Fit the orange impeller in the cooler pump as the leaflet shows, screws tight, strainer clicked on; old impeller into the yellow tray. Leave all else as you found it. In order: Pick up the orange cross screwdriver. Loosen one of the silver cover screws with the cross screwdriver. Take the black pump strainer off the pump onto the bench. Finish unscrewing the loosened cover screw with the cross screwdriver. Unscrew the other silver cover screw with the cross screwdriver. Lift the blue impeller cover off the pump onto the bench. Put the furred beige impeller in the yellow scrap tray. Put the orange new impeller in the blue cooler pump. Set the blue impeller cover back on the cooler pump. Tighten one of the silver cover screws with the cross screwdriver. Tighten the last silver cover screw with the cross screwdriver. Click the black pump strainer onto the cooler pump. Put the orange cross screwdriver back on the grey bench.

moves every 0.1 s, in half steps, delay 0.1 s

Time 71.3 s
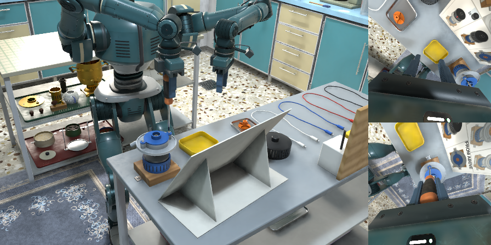C531 R490633512500600500544500410029e419560530 L537645550500600500462500407046e576589614

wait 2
R501504501
R503510503
R500514503
R499512501
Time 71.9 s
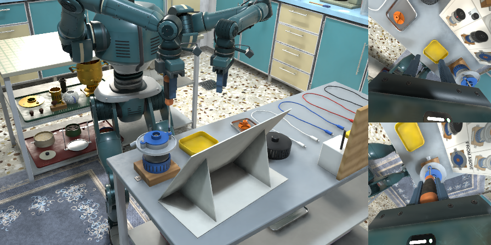C531 R491635512500600500544500410029e419561530 L537645550500600500462500407046e576589614

R500506500
hold
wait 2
R500504500
hold
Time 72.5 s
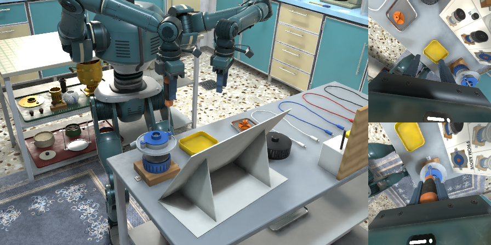C531 R490635512500600500544500410029e420561530 L537645550500600500462500407046e576589614

hold
R500504500500452500500
R499506501500404500500
R497506503500382500500
R497506503500380500500
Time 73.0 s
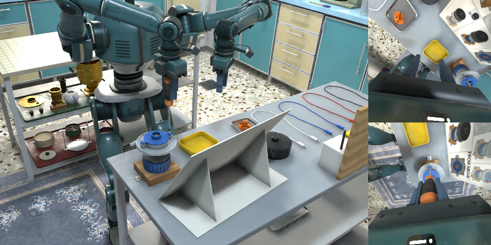C531 R490635513500600500571500429029e418563527 L537645550500600500462500407046e576589614

R496508501501378499500e487526476
R496508501501378499500
R496508501501378499500
R496508501501378501500
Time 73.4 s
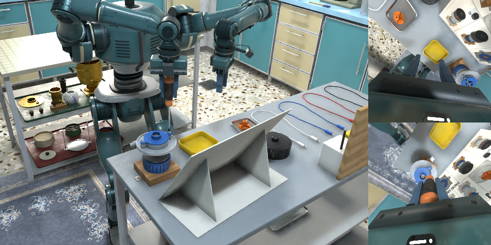C531 R490635513500600499600500508029e415568523 L537645550500600500462500407046e576589614

R497508500501378501500
R496508499501380501500
R496508499504380501500e494528483
R496508499504378501500e496526484
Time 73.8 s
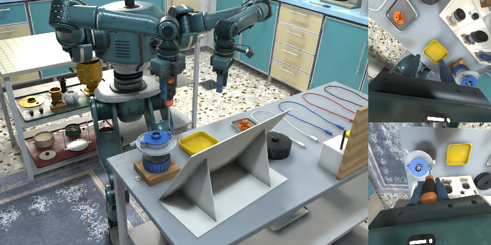C531 R489635513500600498558501581029e414574518 L537645550500600500462500407046e576589614

R496508499501378501500e499528484
R496508499501378501500e499530484
R497508497503378503500e503528486
R497508497501378504500e506526489
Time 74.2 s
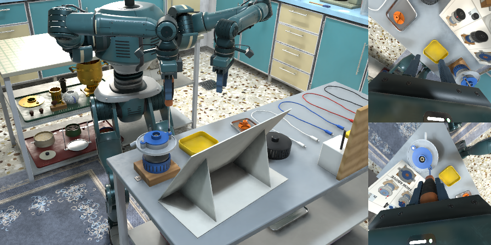C531 R489635512502600499465502594029e413580515 L537645550500600500462500407046e576589614

R499508499501380504500e507526490
R499508499501380504500e507526490
R500508497501378504500e509524492
R500508497501378504500e509522494
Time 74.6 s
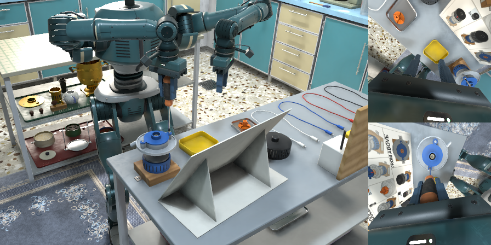C531 R489635511502600499406502534029e413585513 L537645550500600500462500407046e576588614

R499508499501380504500e509522494
R500508500499388504500e510518496
R499508499499426504500
hold
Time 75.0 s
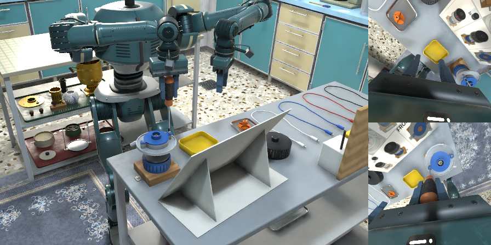C531 R490635511502600500408502462029e414588512 L537645550500600500462500407046e576588614

hold
R496508499
hold
hold
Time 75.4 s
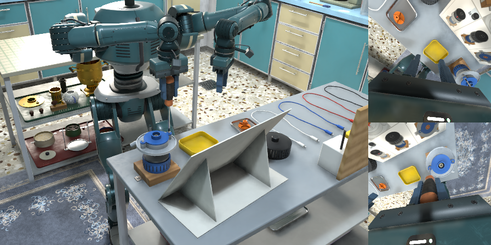C531 R490635511502600500413501450029e414588512 L537645550500600500462500407046e576589614

hold
R496500499
R496492499500506503500
R496490499500548503500
R494492500500592503500
R496498501499614501500
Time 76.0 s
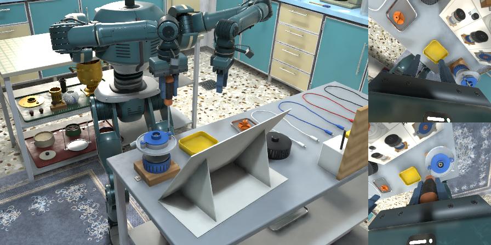C531 R490634511501600500407501462029e414587512 L537645550500600500462500407046e576589614

R496500501500618500500e496478507
R497500503500620500500
R497498503500620500500
R499500504500618500500
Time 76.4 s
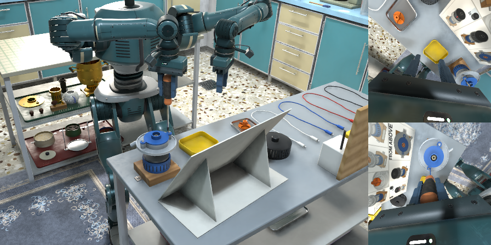C531 R489634511500600500410500544029e413583514 L537645550500600500462500407046e576589614

R499500504500618500500e496476510
R500500503500620500500
R501498504500620500500
R503500503500620500500
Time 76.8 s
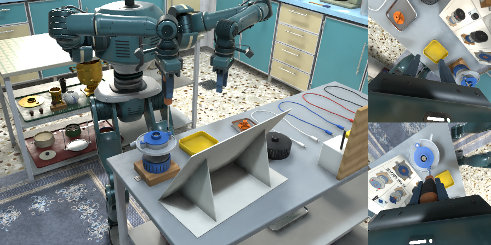C531 R489634512500600500476500597029e413579516 L537645550500600500462500407046e576588614

R503500503500620500500e503470517
R503498503500620500500
R503498503499620501500
R504500501499620501500
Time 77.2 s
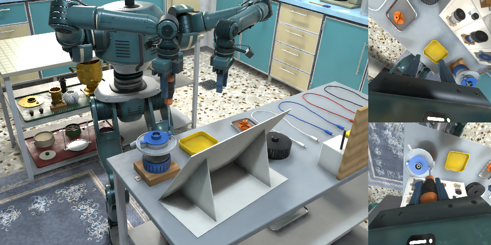C531 R489634513500600500567500574029e414572520 L537645550500600500462500407046e576588614

R504500501500618500500
R503498500500618500500
R504498499500620500500e511470526
R504498499500620500500
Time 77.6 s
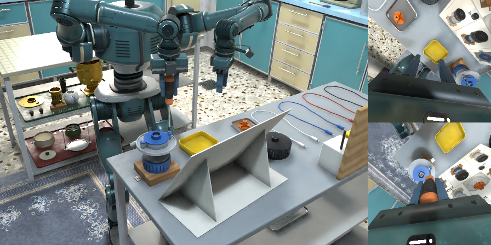C531 R490634513500600500600500508029e416568522 L537645550500600500462500407046e576588614

R503500497500620500500
R501500496500620500500
R501498496500612500500
R501498499500570500500
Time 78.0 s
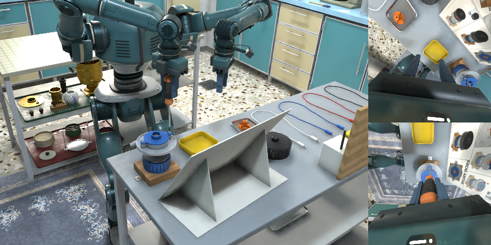C531 R490634512500600500570500429029e418562528 L537645550500600500462500407046e576588614

R500500500500526500500
hold
hold
R500498500500500500500
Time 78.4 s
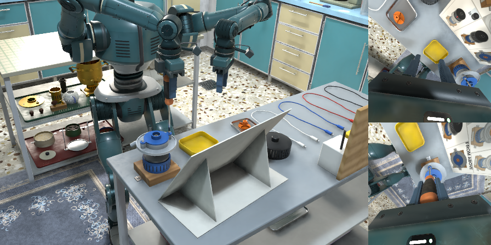C531 R491634512500600500544500410029e419560530 L537645550500600500462500407046e576588614

R499500501
R499508501
R500514500500492500500
R500512503500452500500
R499506504500408500500
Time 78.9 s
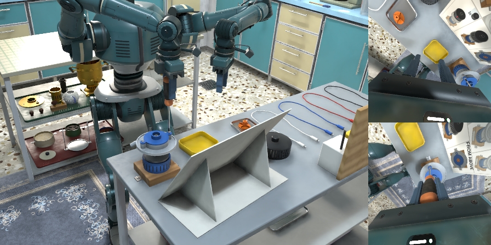C531 R490635512500600500546500411029e419561529 L537645550500600500462500407046e576588614

R497506503500384500500
R497506503501380501500e489526474
R497506503501380501500
R496506504501378501500
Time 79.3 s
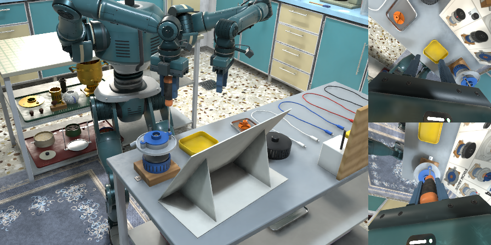C531 R490635513500600499597500476029e416566524 L537645550500600500462500407046e576588614

R494506503503378500500
R494506500503378500500
R494506500503380500500e492528480
R494506500501380501500
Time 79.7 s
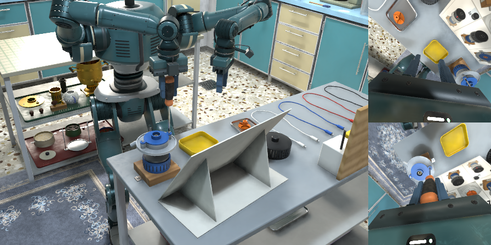C531 R489635513500600499587500550029e414571520 L537645550500600500462500407046e576588614

R496506499501378501500
R496506499503378503500
R496506499503378503500e500526486
R496506499503378503500
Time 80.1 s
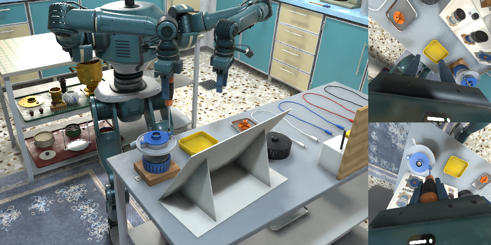C531 R489635512501600499518501598029e413577516 L537645550500600500462500407046e576588614

R497506500503380503500
R499506499501380504500
R499506499501378504500
R499506499501378504500e504520493
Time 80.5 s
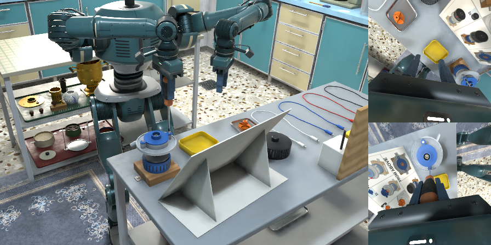C531 R489635512501600499437502578029e413582514 L537645550500600500462500407046e576588614

R499506499501380504500
R499506499501380504500
R500506500501378504500
R500506500501386504500
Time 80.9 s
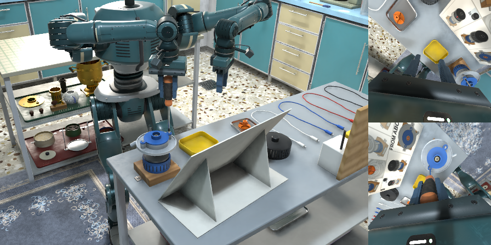C531 R490635511502600499400502502029e413586512 L537645550500600500462500407046e576588614

R500506500501428504500
R497506500500472503500
R497506500500494503500
hold
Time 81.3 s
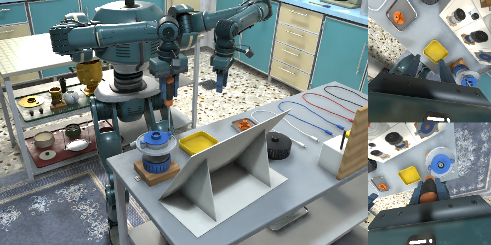C531 R490635511502600500413502450029e414589511 L537645550500600500462500407046e576588614

hold
hold
R497498500
R497490500500508503500e503486506
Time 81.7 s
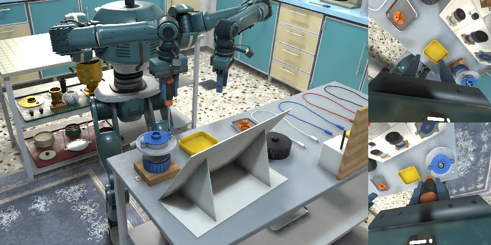C531 R490635511502600500413502450029e414589512 L537645550500600500462500407046e576588614

R494490500500548503500e501480507
R494494500500592503500e499480507
R496498501499614501500
R497500503500618500500
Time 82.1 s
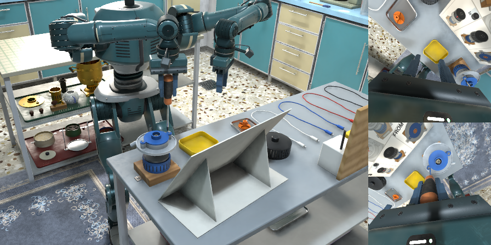C531 R489634511500600500400500503029e414585513 L537645550500600500462500407046e576588614

R497500503500618500500
R497498503500620500500e496476510
R499498504500620500500
R500498503500620500500
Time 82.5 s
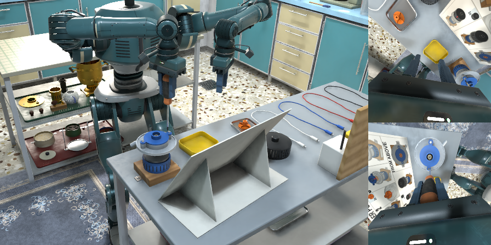C531 R489634512500600500429500571029e413582514 L537645550500600500462500407046e576589614

R500500503500620500500
R501500504500620500500
R501500504499618499500e501470516
R503498503500618500500
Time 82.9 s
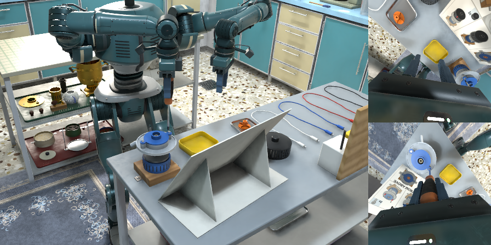C531 R489634513500600500508500600029e413578516 L537645550500600500462500407046e576589614

R503498503500620500500
R503500503500620500500
R504500501500620500500
R504498501500620500500e511470523
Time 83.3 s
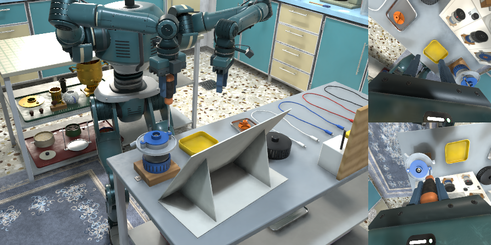C531 R489634513500600500581500558029e414572520 L537645550500600500462500407046e576589614

R504498499499620501500
R504498499499618501500
R504500499500618500500
R503500497500620500500
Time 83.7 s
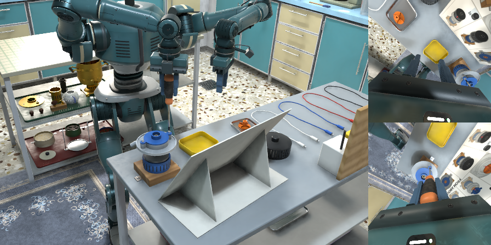C531 R490634513500600500594500465029e417565525 L537645550500600500462500407046e576589614

R501498496500620500500
R501500499500612500500e513472530
R501508499500572500500
R500514500500520500500
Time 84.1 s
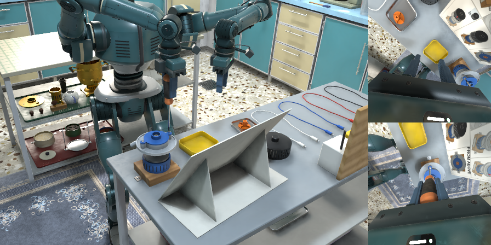C531 R490634512500600500548500412029e419561530 L537645550500600500462500407046e576588614

R499510501500458500500
R499504501500412500500
R497504503500388500500
R497504503500384500500
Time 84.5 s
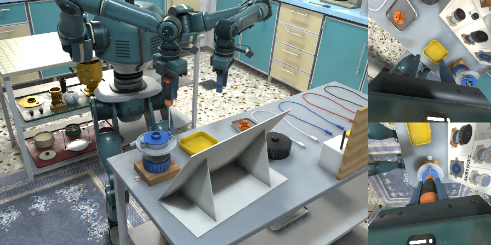C531 R490635513500600499583500444029e418564527 L537645550500600500462500407046e576588614

R496504501500384500500
R496504501501384501500e489526477
R496504501501382501500
R496504501501382501500
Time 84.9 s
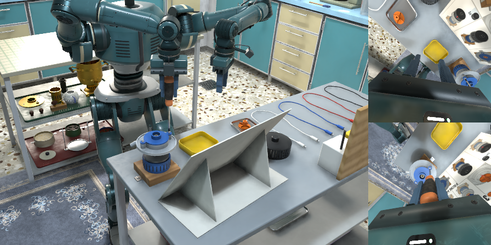C531 R490635513500600499599500513029e416568523 L537645550500600500462500407046e576588614

R494504500503384500500
R496504499503392500500
R497504500503430500500
R499504501501472501500
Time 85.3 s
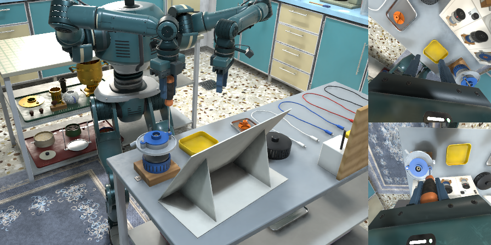C531 R489635513500600499562500579029e414573519 L537645550500600500462500407046e576588614

hold
hold
hold
R499492501503498500500
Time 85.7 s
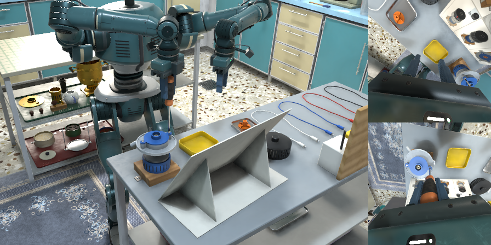C531 R489635513500600499558501582029e414574518 L537645550500600500462500407046e576588614

R499478501e499488507
R494470500
R493470496500502500500
R490476493500518500500
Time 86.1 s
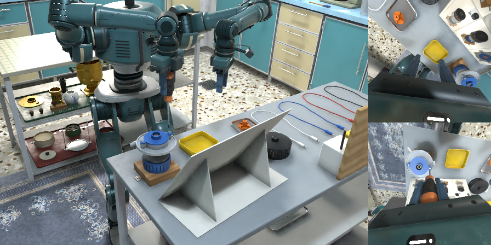C531 R488631513500600500557500582029e413572519 L537645550500600500462500407046e576589614

R487482490500538500500
R483484486499564501500
R477482483500584500500
R473484479500596500500
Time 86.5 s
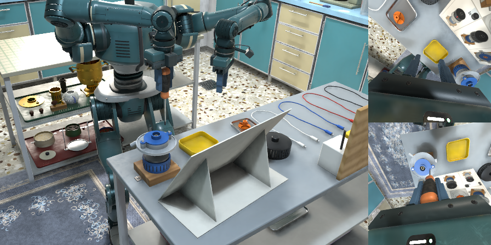C531 R485627510500600500582500558029e411570520 L537645550500600500462500407046e576589614

R469486477500598500500
R470492476500600500500e480474517
R470498476500600500500e482474518
R469504477501600501500
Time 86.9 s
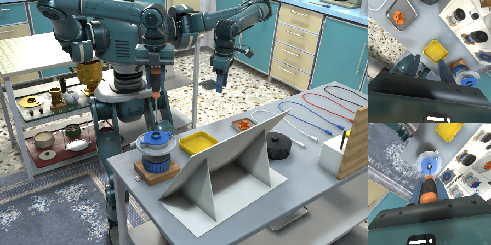C531 R479625505500600500599500489029e406565523 L537645550500600500462500407046e576589614

R469510477501600501500
R472516477500600500500
R476518479499598501500e487492504
R479516484500584500500e487500499
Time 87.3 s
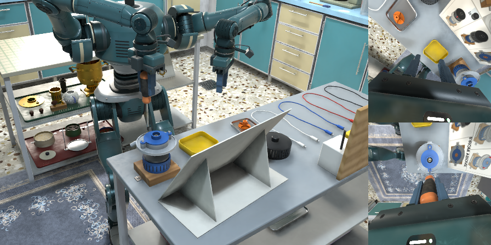C531 R473627501500600500567500426029e403561526 L537645550500600500462500407046e576589614

R484516487500566500500e489502497
R487524490500538500500e493504496
R492530494
R494522497
